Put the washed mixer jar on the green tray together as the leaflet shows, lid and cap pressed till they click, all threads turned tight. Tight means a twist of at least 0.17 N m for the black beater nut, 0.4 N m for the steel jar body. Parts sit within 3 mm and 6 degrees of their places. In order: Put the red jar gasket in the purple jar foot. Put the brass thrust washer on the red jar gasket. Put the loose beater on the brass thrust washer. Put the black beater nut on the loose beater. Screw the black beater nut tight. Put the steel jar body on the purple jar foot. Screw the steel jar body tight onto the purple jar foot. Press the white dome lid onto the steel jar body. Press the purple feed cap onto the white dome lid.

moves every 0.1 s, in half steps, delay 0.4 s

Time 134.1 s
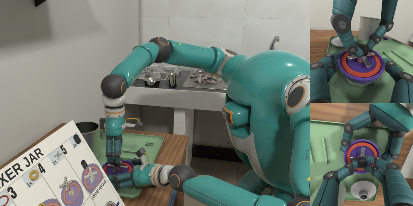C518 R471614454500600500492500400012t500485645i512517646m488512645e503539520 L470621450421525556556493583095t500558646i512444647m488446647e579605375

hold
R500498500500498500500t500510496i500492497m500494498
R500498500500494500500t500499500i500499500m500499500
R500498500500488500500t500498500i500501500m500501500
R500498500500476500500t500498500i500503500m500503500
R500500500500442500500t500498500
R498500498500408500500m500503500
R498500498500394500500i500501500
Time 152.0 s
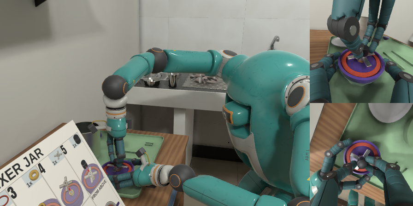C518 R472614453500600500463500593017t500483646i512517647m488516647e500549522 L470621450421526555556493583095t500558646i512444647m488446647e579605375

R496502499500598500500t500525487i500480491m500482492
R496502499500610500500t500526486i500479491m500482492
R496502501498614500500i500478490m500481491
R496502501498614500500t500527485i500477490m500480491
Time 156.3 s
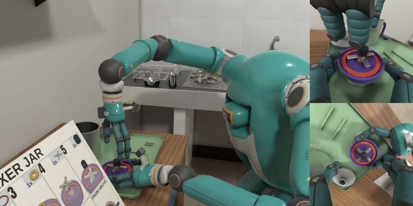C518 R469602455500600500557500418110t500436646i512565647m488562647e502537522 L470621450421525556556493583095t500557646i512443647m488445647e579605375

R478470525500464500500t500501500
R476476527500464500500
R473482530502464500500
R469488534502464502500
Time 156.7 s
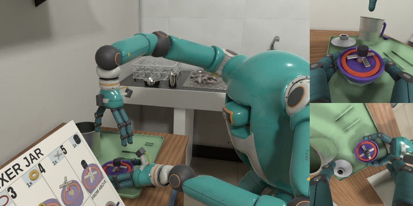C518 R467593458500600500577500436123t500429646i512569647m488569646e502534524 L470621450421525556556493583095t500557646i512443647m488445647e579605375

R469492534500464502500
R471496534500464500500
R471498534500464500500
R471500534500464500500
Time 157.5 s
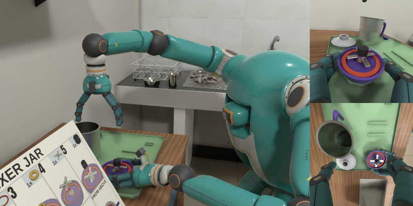C518 R455587472500600500599500486122t500430646i512569647m488569647e500534531 L470621450421525556556493583095t500557646i512443647m488445647e579605375

R473502528500470500500
R476500527500472502500
R478500523500474502500
R481502521500478500500
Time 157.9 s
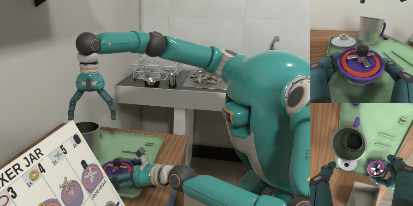C518 R448587480500600500599500514122t500430646i512569647m488569647e499535534 L470621450421525556556493583095t500557646i512443647m488445647e579605375

R485506516500482500500
R490508513500488500500
R493510507500492500500
R495512503
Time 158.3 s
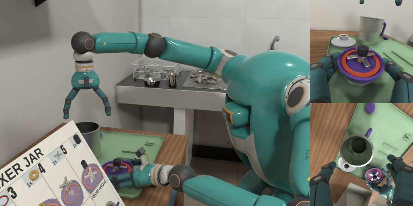C518 R443587485500600500594500534122t500430646i512569647m488569647e498536536 L470621450421525556556493583095t500557646i512443647m488445647e579605375

R500508500
hold
hold
hold
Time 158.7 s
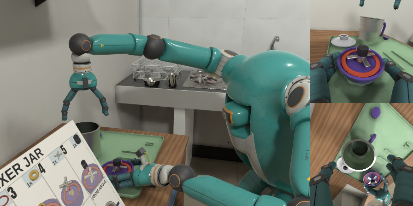C518 R441589488500600500591500542122t500430646i512569647m488569647e497538536 L470621450421525556556493583095t500557646i512443647m488445647e579605375

hold
R494528497
R488554496
R490560497
R496546497
R500526500
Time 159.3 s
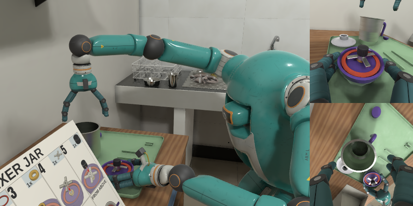C518 R440591488500600500591500542122t500430646i512569647m488569647e497540536 L470621450421526555556493583095t500557646i512443647m488445647e579605375

hold
R498500500
hold
hold
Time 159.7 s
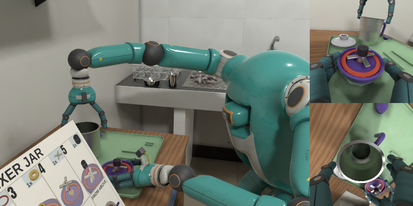C518 R439601487500600500591500542122t500430646i512569647m488569647e496544536 L470621450421525556556493583095t500557646i512443647m488445647e579605375

Rt500504500i500497500m500496500
Rt500512500i500489500m500488500
Ri500489500m500488500
Rt500509500i500489500m500489500
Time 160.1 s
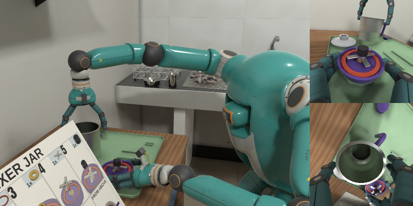C518 R439602487500600500591500542122t500430646i512569647m488569647e496545536 L470621450421525556556493583095t500557646i512443647m488445647e579605375

Rt500499500i500490500m500490500
Rt500502502i500497501m500495501
Rt500513502i500492501m500490501
Rt500524502i500488501m500486501
Ri500487501m500485501 Lt500474500i500522500m500521500
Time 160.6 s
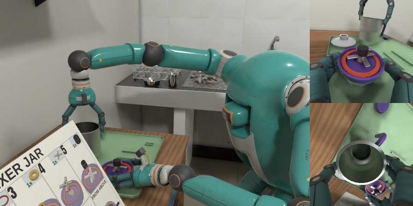C518 R439602487500600500591500542101t500439646i512558647m488558647e496545536 L470621450421525556556493583095t500557646i512443647m488445647e579605375

Rt500525500i500482500m500479500
Ri500481500
hold
hold
R505476497502476500500 L500504500
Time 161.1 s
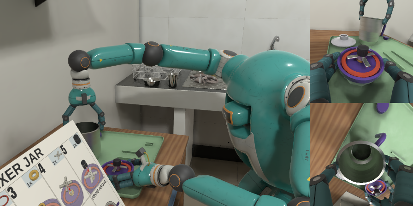C518 R439601487500600500591500542098t500441646i512556647m488557647e496545536 L470621450421525555556493583095t500557646i512444647m488445647e579605375

R507452493502452500500
R510440487500428500500
R512444486500406500500
R517448482500398500500
R522454477500396500500
R527464472500396500500
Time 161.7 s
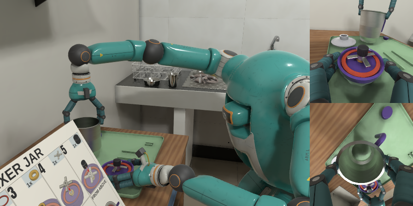C518 R440595486500600500578500563098t500441646i512556647m488556647e497543535 L470621450421525555556493583095t500557646i512444647m488445647e579605375

R531474466500396500500
R534480463502398500500
R536488461500398500500
R538492459500396500500e507488491
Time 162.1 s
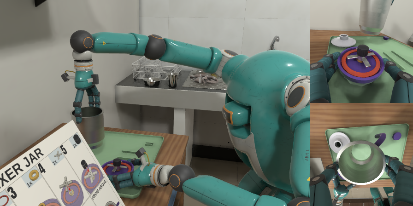C518 R444584482500600500512500599098t500440646i512556647m488556647e498538532 L470621450421525555556493583095t500557646i512444647m488445647e579605375

R538496461500396500500
R536498459500398500500
R536498459500398500500
R536498459500398500500
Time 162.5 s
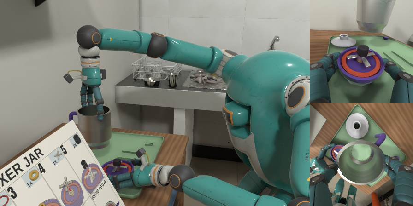C518 R452581474500600500439500579098t500440646i512556647m488556647e500536530 L470621450421525556556493583095t500557646i512444647m488445647e579605375

R538500461500398500500
R538500461500398500500
R536500463500402500500
R529504468498418500500
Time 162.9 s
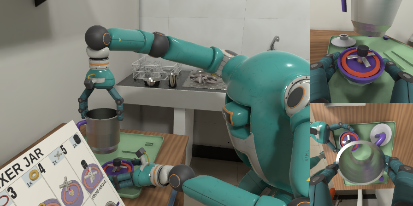C518 R460581465500600500401500513098t500440646i512556647m488556647e501535526 L470621450421525556556493583095t500557646i512444647m488445647e579605375

R522510475500440500500
R512510486500464500500
R507504493500482500500
R502500498
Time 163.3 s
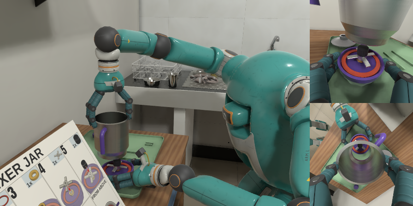C518 R468581456500600500419500442098t500440646i512556647m488556647e503535522 L470621450421525555556493583095t500557646i512444647m488445647e579605375

R500500500500498500500
hold
hold
hold
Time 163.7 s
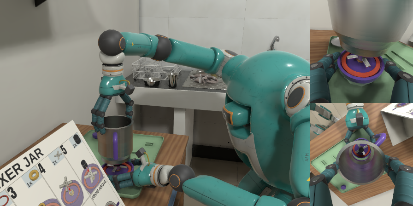C518 R471583454500600500435500424098t500440646i512556647m488556647e503537520 L470621450421525555556493583095t500557646i512444647m488445647e579605375

R500500498500500498500
R501504496
R501514496
R500524500
R500528500
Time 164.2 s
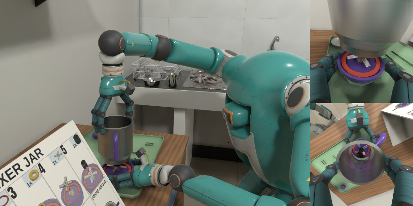C518 R471583454500600500436500424098t500440646i512556647m488556647e503537520 L470621450421525555556493583095t500557646i512444647m488445647e579605375

R500528500498500500500
R500528500
R498524500
R500514500
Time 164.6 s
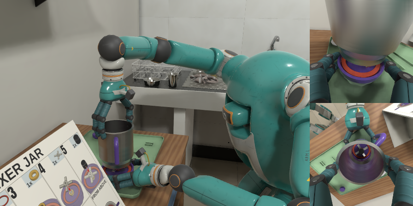C518 R471587453501600500436501423098t500440646i512556647m488556647e503538520 L470621450421525555556493583095t500557646i512444647m488445647e579605375

hold
hold
R500506500500506500500
R500506500500514500500
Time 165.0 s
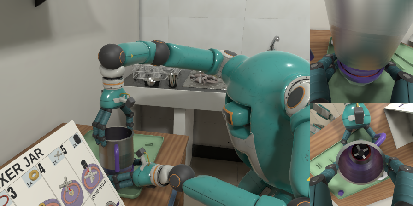C518 R471592453501600500436500423098t500440646i512555647m488556647e502541521 L470621450421525555556493583095t500557646i512444647m488445647e579605375

R500506500500528500500
R500506500500544500500
R500506500500574500500
R500506500500604500500
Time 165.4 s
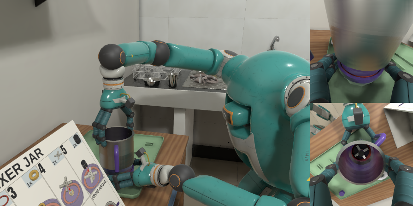C518 R471592453501600500433501425098t500441646i512556647m488556647e502542521 L470621450421525555556493583095t500557646i512444647m488445647e579605375

R500506500498616500500e497490504
R502506500498616500500
R502506498500616500500
R502506498500618498500
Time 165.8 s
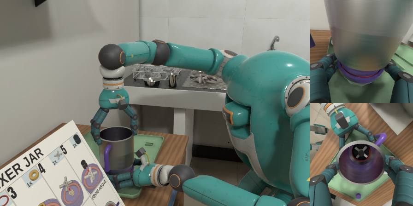C518 R471592453501600500408501461098t500441646i512556647m488557647e502541521 L470621450421525556556493583095t500557646i512444647m488445647e579605375

R502506498500618498500
R502506498500616500500
R503506496500616500500
R501506496498618498500
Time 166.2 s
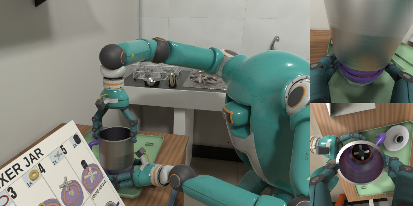C518 R471592453500600499411500546098t500441646i512556647m488557646e502539522 L470621450421525556556493583095t500557646i512444647m488445647e579605375

R501506496498618498500e505488495
R501506496500618500500t500522500m500477500
R501506496500618500500
R501504496498618500500 L500504500
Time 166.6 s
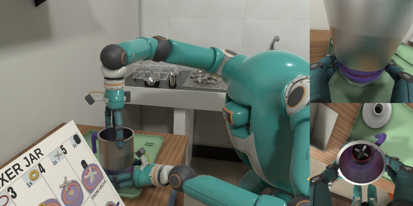C518 R471592453499600499489501599098t500441646i512556647m488557646e502538522 L470621450421525556556493583095t500557646i512444647m488445647e579604375

R501504496498616500500
R501506496498616500500
R499504496498616500500
R499504496500618500500
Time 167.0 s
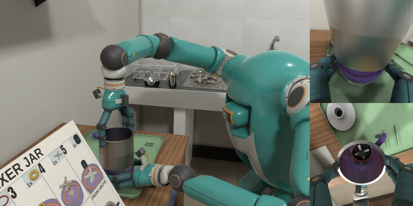C518 R471593453499600500570501571098t500441646i512557647m488557646e504535521 L470621450421525556556493583095t500557646i512444647m488445647e579605375

R499504496500618500500
R498504498498614500500
R498504500498594500500e505488495
R496504499500566500500 Le502502502
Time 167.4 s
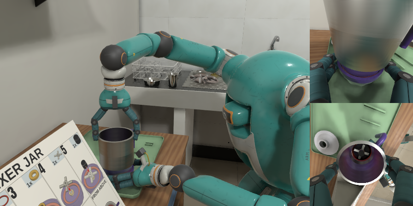C518 R471593453499600501600501503098t500441646i512556647m488557646e504534520 L470621450421525555556493583095t500557646i512443647m488445647e579605375

R496506497500534500500e503496494
R500508500500512498500
hold
hold
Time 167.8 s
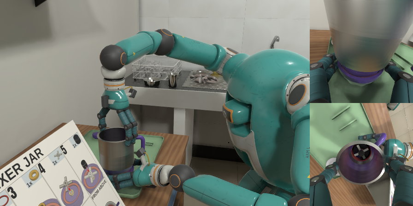C518 R471592453500600501575501434098t500441646i512556647m488556646e505532519 L470621449421525555556493583095t500557646i512444647m488445647e579603376

R498502500500498502500t500518502i500486501m500484501 L502502500t500481500i500517500m500516500
R498500500502494502500t500506501i500495501m500495501 L500500500t500494501i500506501m500505501
R498494502502494500500t500499500i500501500m500501500 Lt500501500i500499500m500499500
R498490500500492500500t500498500i500502500m500502500 Lt500502500i500498500m500498500
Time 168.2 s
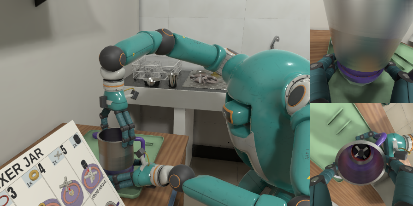C518 R471593453501600501568500427098t500440645i512555647m488556646e506531519 L470621450421525555556493583095t500557646i512443647m488445647e579604376

R498484500500484500500t500497500i500503500m500503500 Lt500503500i500497500m500497500
R500480500500470500500t500496500i500504500m500504500 Lt500504500i500496500m500496500
R500486500500440500500t500492500i500511500m500511500 Lt500509499i500492500m500491500
R500494500500410500500t500494500i500509500m500509500 Lt500507499i500494500
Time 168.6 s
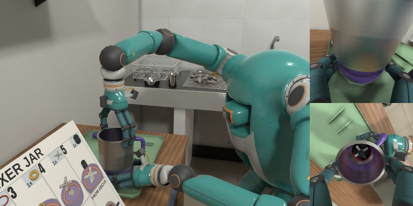C518 R471593453500600501571501429102t500439645i512557647m488558646e506531519 L470621449421526555556493583099t500559646i512442646m488444647e579604376

R498498500502396502500m500506500
R500500500500392502500i500501500 Lt500501500
R502500500500392500500t500501500
R500502500502392500500
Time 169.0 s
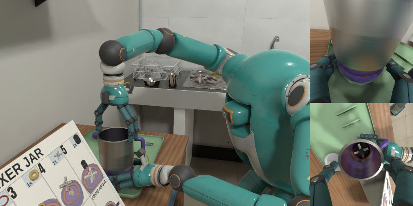C518 R471589453500600501591500458116t500432645i512565647m488565646e506530519 L470622450421526555556493583111t500565646i512436647m488437647e579604376

R500502498502392500500
R502500498500392500500
R500500500500392500500
R500502500500392500500
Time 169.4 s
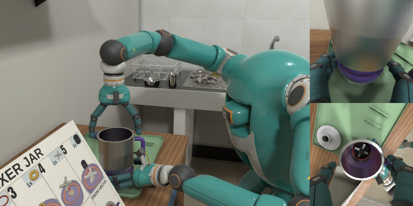C518 R471589453499600500593501537121t500431645i512568647m488568646e505532520 L470621450421526555556493583116t500567645i512434646m488434647e579604376

R502502498500392500500
R500500500500392502500
R500500502500392502500
R500500502500392500500
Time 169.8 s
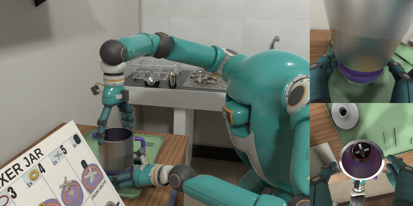C518 R471589453499600500537500593120t500431645i512568647m488568646e504534520 L470621450421526555556493583116t500567645i512434646m488434647e579604376

R500500500500394500500
R500500500500394500500
R502502500500392500500
R500502500500392500500
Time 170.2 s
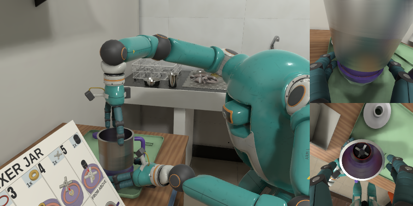C518 R471589453499600499448501586120t500431645i512568647m488568646e503537521 L470621450421526555556493583116t500567645i512434646m488434647e579604376

R500500500500392502500 L502498500
R500500500500392502500 L504496499
R500500502502392500500 L511494492
R500502500502396500500 L520492485
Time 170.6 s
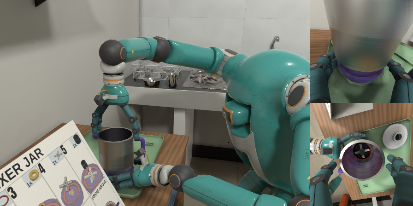C518 R471589453501600499405501531120t500431645i512568647m488568646e502538521 L470621450421526555556493583116t500567645i512434646m488434647e579604376

R500508500500414500500 L530492478
R500514500500438500500 L534494477
R500518500500458500500 L527496480
R500518500500474500500 L516500486
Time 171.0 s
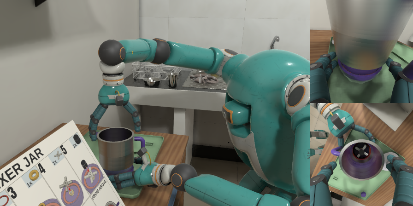C518 R471589453501600500412501452120t500431645i512568647m488568646e502540521 L472620448421526555556493583116t500567646i512434646m488434647e580604375

L507502493
R500504500500498500500 L502500498
R500500500
hold
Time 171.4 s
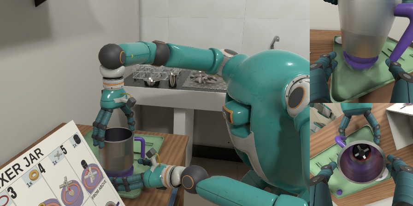C518 R471592453501600500440501420120t500431645i512568647m488568646e502542520 L478619444421526555556493583116t500567646i512434646m488434647e587600371

Rt500504500i500496500m500495500
R500500500500502500500t500512500i500488500m500487500
R500500500500504500500m500487500
R500500500500506500500t500509500i500489500m500487500
R500500500500506500500t500501501i500501500m500499501
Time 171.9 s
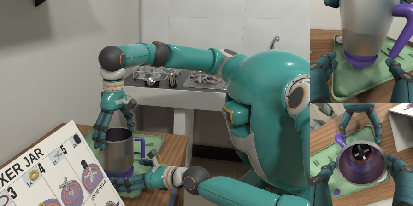C518 R471593453501600500442501418119t500432645i512567647m488568646e502543521 L479619443421526555556493583116t500567646i512434646m488434647e588599370

R500500500500508500500t500504502i500495501m500492501
R500500500500510500500t500515503i500488502m500485502
R500502500500520500500t500524502i500480501m500479501
R500502500500536500500i500482501
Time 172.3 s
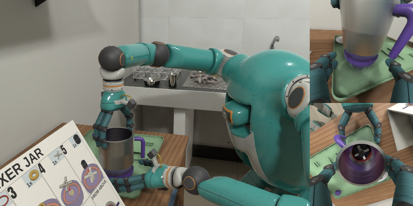C518 R471593453501600500439501420101t500440645i512558647m488558646e502543521 L479619443421526555556493583116t500567646i512434646m488434647e588599370

R502504500500568500500t500527500i500480500m500477500e499492506
R502504500500596500500
R500506500500610500500
R500506498500612500500t500525500i500479500m500476500 L498498500
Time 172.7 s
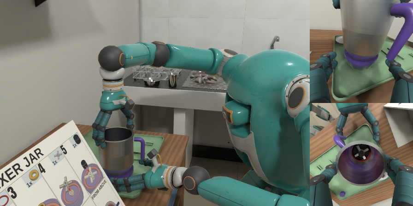C518 R471593453501600500430501428099t500441647i512556647m488557647e502542521 L479619443421526555556493583116t500567646i512434646m488434647e588599370

R500506498498612500500 L493502505
R502506498498612500500 L484502512
R502506498500612500500 L473502518
R501506496500610498500 L468504522
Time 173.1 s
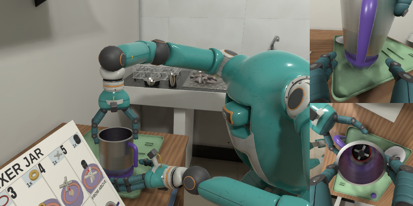C518 R471593453501600500400501492098t500441647i512556647m488557647e502541521 L479619444421526555556493583116t500567646i512434646m488434647e588600370

R501506496500604498500 L473508520
R503506496498590500500e502488500 L479510517
R503504496498556500500 L486508510
L493504503
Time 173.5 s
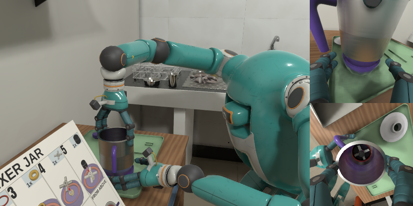C518 R471594453500600499435500576098t500441646i512557647m488557646e502539522 L474620447421526556556493583116t500567646i512434646m488434647e582603373

hold
L498500500
hold
hold
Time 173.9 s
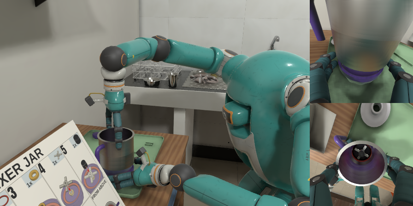C518 R471594453499600499473500596098t500442646i512557647m488557646e502538522 L471621450421526555556493583116t500567646i512434646m488434647e579605375

R501504496500502500500 Lt500495500i500505500m500504500
R500506498500504500500 L500500502t500487500i500512500m500512500
R500506500498504500500 Li500512500
R498506500498504500500 L498500500t500491500i500512500m500511500
R498504500500506500500 Lt500501501i500502501m500501501
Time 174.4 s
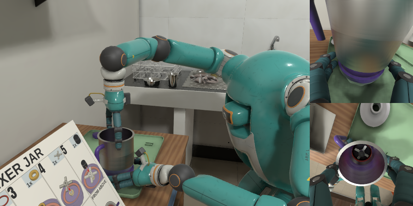C518 R471594453499600499473500596098t500442646i512557647m488557646e502538522 L470621450421526555556493583116t500567646i512434646m488434647e579605376

R500504500500510500500 Lt500490502i500509501m500507501
R500506500500520500500 Lt500479502i500516501m500514501
R498506500500536500500 Lt500475501i500518501m500517501
R498504498498564500500 L500504500t500474500i500522500m500520500
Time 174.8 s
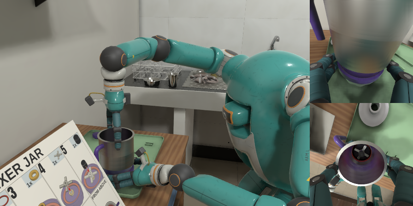C518 R471594454499600499476501597098t500441646i512556647m488557646e502538522 L470621450421526555556493583098t500559645i512443646m488444647e579605376

R498504498498590500500 L498506500t500472499i500523500m500521500
R498506498500602500500
R498504498500604500500 Lt500473499
R498504498498604500500
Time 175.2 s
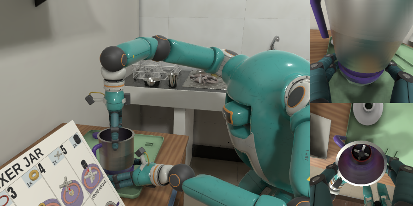C518 R471594454499600500499500600098t500441646i512556647m488557646e502537522 L470621450421526556556493583096t500558646i512444647m488446647e579605376

R498504498498604500500
R498504498498604500500
R496504497500604500500
R496504497500606500500
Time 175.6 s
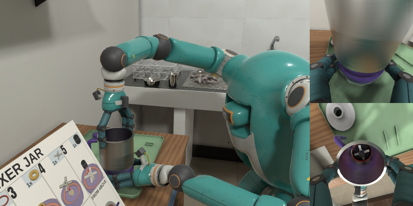C518 R471594454499600501561500580098t500441646i512556647m488557646e503536521 L470621450421525556556493583095t500558646i512444647m488446647e579605376

R496504497500604500500e509488495
R496504497500604500500
R496504499500600500500
R496504499500588500500
